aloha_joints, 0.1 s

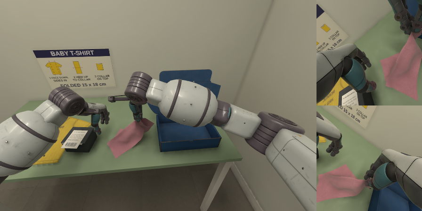R joints 98 25 -70 105 39 -90 66, 765 48 943, 0 0 -100, 100 6 0, 0, tips 20 48 154, 32 63 155, 6 62 154. L joints 71 44 -36 109 43 -81 30, 769 232 895, -1 1 -100, -98 18 1, 52, tips 22 -22 153, 30 -94 154, 6 -94 155. Torso joints 411. Base. Head -5 35. Camera 233 -8 1380, 82 -7 -57, -9 -100 0
[1.234, 0.773, -0.632, 1.903, 0.747, -1.420, 0.520, 0.44, 0.022, -0.022, 0.153, 0.030, -0.094, 0.154, 0.006, -0.094, 0.155, 1.715, 0.440, -1.222, 1.828, 0.684, -1.574, 1.150, 0.00, 0.020, 0.048, 0.154, 0.032, 0.063, 0.155, 0.006, 0.062, 0.154, 0.411, 0.000, 0.000, 0.000, -0.088, 0.609]

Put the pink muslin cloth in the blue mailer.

[1.209, 0.768, -0.640, 1.911, 0.721, -1.403, 0.533, 0.44, 0.022, -0.021, 0.153, 0.030, -0.095, 0.154, 0.006, -0.094, 0.155, 1.715, 0.440, -1.222, 1.828, 0.684, -1.574, 1.150, 0.00, 0.025, 0.081, 0.139, 0.028, 0.040, 0.145, 0.007, 0.054, 0.150, 0.411, 0.000, 0.000, 0.000, -0.088, 0.609]
